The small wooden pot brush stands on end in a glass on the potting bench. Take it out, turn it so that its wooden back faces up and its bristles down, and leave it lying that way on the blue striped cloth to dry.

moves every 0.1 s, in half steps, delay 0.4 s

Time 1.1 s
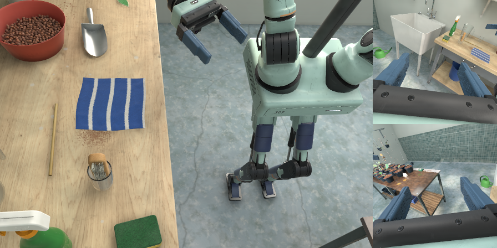C555 R531606369563519425423505436094e556578450 L657606358419525446443493582094e708582464

hold
R489504497501502502500
R472512494504506502500
R443524484508510505500
R413538474510516505500
R386548465512520509500
R371554460515524509500
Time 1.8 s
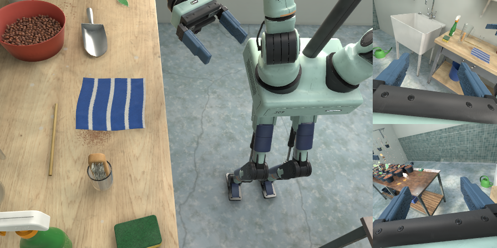C555 R530606369563519425423505436094e556578450 L657606358419525446443493582094e708582464

R365558457516526511500e434526432
R362560456517526513500
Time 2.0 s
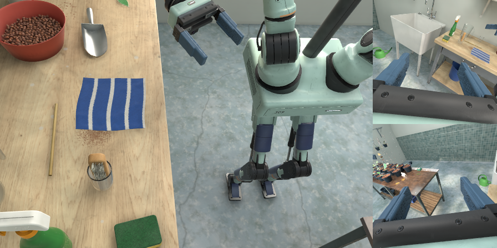C555 R528607368562520424422506438094e555577448 L657606358419525446443493582094e708582464

R361560455517528513500
R358562454517528513500
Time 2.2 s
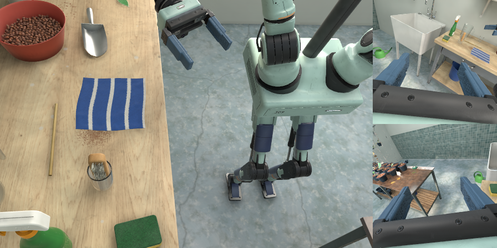C555 R520610366558523422419506442094e551578443 L657606358419525446443493582094e708582464

R359564451516528511500
R360568448516528511500
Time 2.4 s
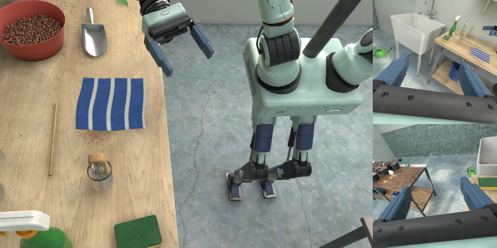C555 R512613364554527420416506446094e547579436 L656606358419525446443493582094e708582464

R362570445516528511500
R364572441516530511500
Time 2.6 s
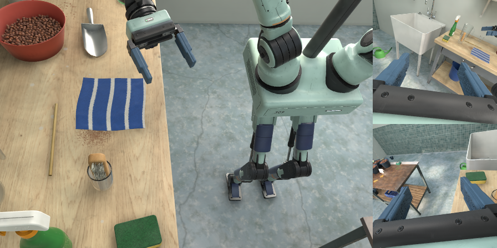C555 R500619360547533418412506453094e541583435 L657606358419525446443493582094e708582464

R378572437516528511500
R394570436515526509500
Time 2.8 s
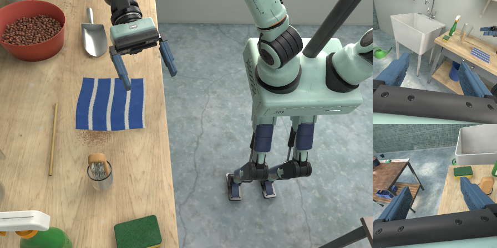C555 R490623357540538416409505459094e534588435 L657606358419525446443493582094e708582464

R423562440512522509500
R449548449509518506500
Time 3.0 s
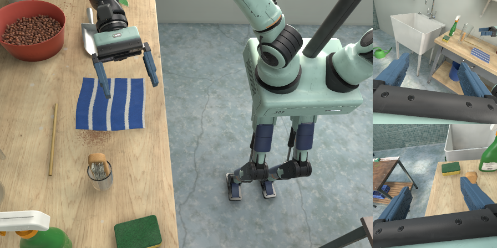C555 R480628353534542416406504465094e527594433 L657606358419525446443493582094e708582464

R472532463506512506500
hold
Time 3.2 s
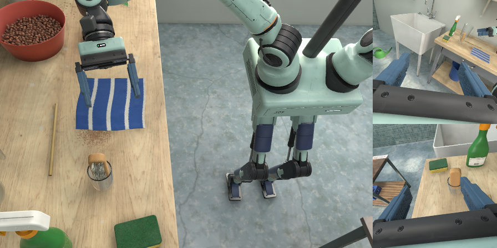C555 R470633349526547416404503472094e522600430 L656606358419525446443493582094e708582464

hold
hold
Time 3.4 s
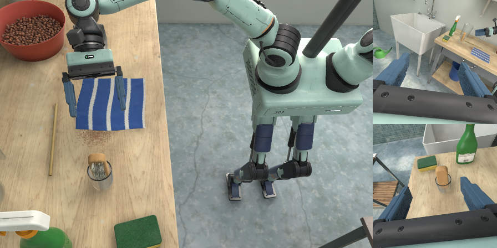C555 R463638344521550416403502477094e518605426 L656606358419525446443493582094e708582464

R499502498
hold
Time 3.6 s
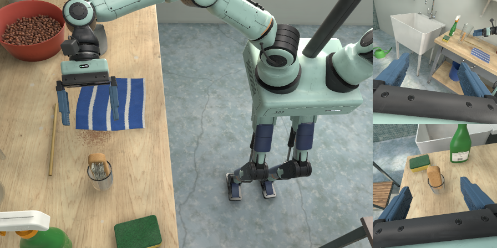C555 R460641340517552416402501481094e517607424 L656606358419525446443493582094e708582464

R500500500500500500494
R501508497
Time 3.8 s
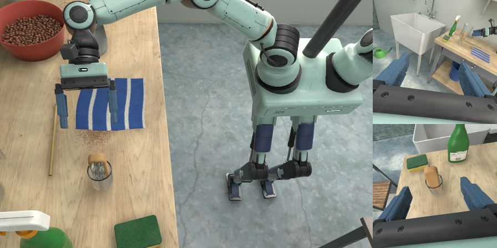C555 R460642339515553416402500482094e517607423 L657606358419525446443493582094e708582464

R505520492500500500493
R510540478
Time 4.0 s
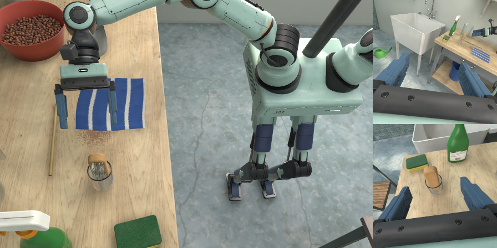C555 R459642339515553416402500482094e517607423 L656606358419525446443493582094e708582464

R517558459500498500494e495510484
R522564441
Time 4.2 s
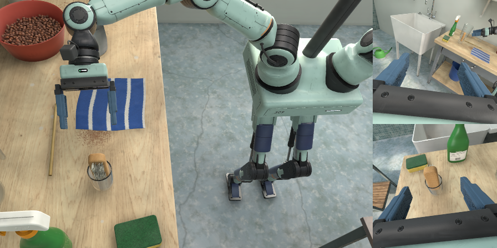C555 R459642339515553416402500482088e517607423 L657606358419525446443493582094e708582464

R525558430502498499493
R523542427
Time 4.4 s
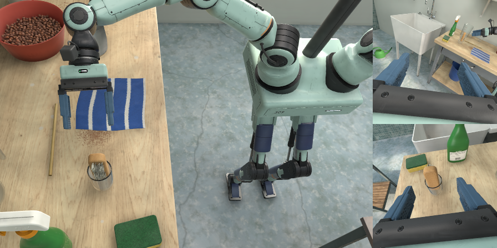C555 R460643339515553416402500482081e517607423 L657606358419525446443493582094e708582464

R519526432500500500494
R513512445
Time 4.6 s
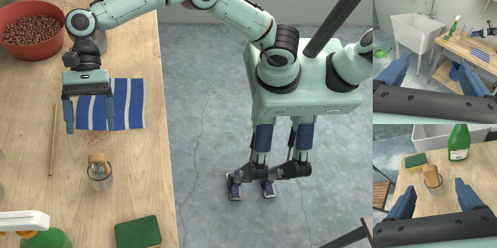C555 R460646337515553416402500482075e516608423 L657606358419525446443493582094e708582464

R510502459
R505498474
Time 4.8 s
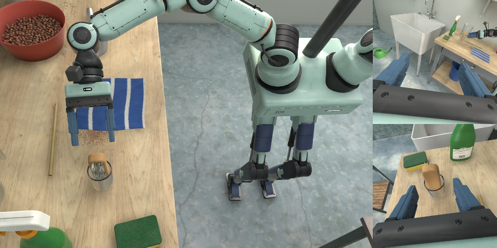C555 R462651332516553417402500481068e516609421 L656606358419525446443493582094e708582464

hold
hold
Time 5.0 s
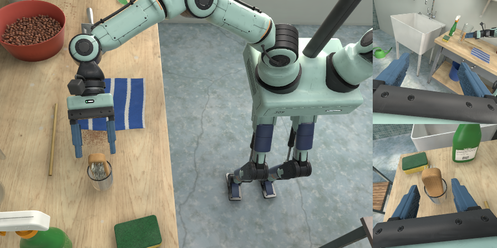C555 R464654327516553417402500481062e515611418 L656606358419525446443493582094e708582464

R501498497500500500471
hold
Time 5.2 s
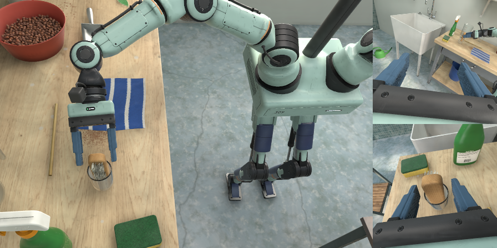C555 R465655323516553417402500481062e515612416 L656606358419525446443493582094e708582464

hold
R500500500
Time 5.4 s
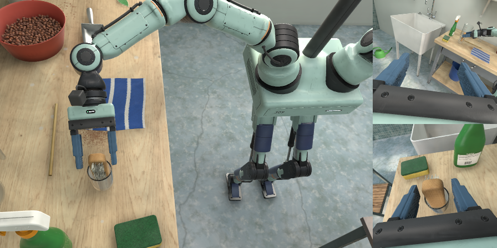C555 R465654321516553417402500481062e515612415 L657606358419525446443493582094e708582464

hold
R500498500500500500497
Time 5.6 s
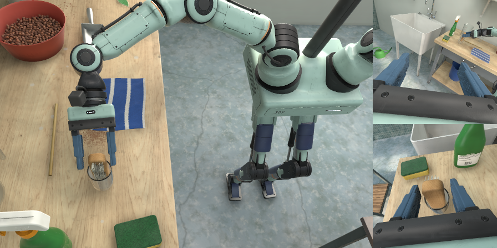C555 R465654321516553417402500481042e515612415 L656606358419525446443493582094e708582464

R500494500
R500492500
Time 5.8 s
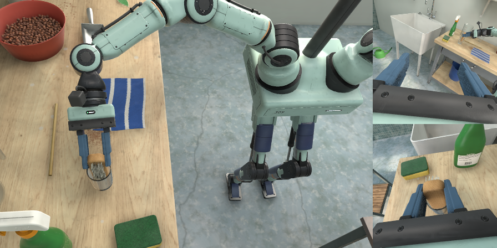C555 R465654321516553417402500481036e515612415 L656606358419525446443493582094e708582464

R500488500
hold
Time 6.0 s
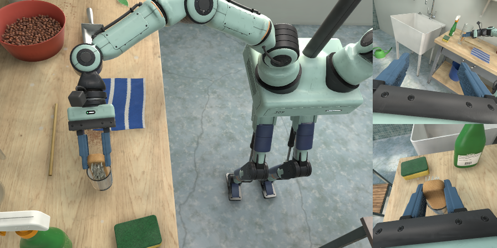C555 R465654321516553417402500481036e515612415 L656606358419525446443493582094e708582464

R500492500
hold
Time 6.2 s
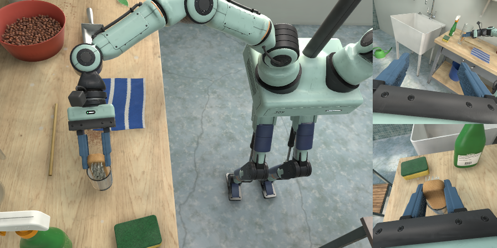C555 R465654321516553417402500481036e515612415 L656606358419525446443493582094e708582464

hold
hold
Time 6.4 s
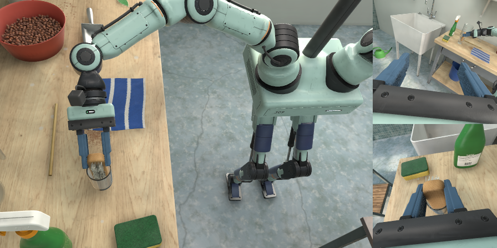C555 R465653321516553417402500481036e515612415 L656606358419525446443493582094e708582464

hold
hold
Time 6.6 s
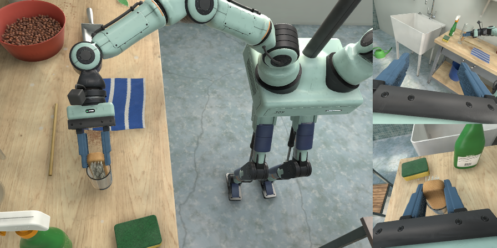C555 R465653321516553417402500481036e515612414 L656606358419525446443493582094e708582464

hold
hold
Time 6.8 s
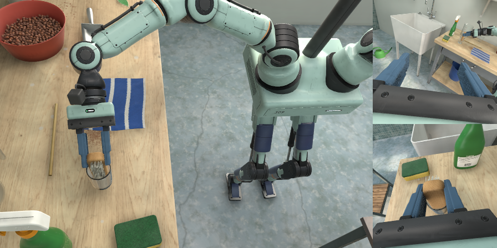C555 R465653321516553417402500481036e515612414 L656606358419525446443493582094e708582464

hold
hold
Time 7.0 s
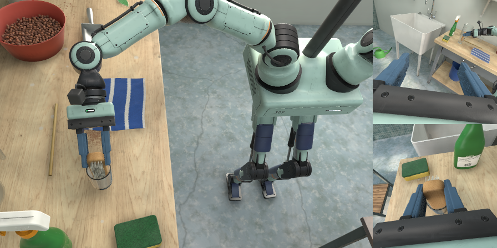C555 R465652321516553417402500481036e515612414 L656606358419525446443493582094e708582464

hold
hold
